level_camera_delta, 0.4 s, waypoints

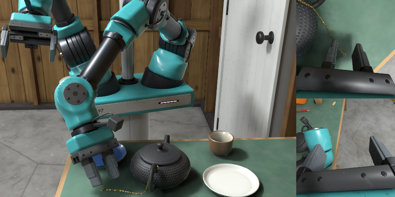R -276 195 760, 12 47 -87, -96 -16 -22, 94. L -95 440 613, 38 80 -47, -77 -1 -64, 34. Camera 479, 0 38 92, 100 0 0

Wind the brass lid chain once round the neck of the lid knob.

R500500500 L505521499500500500494
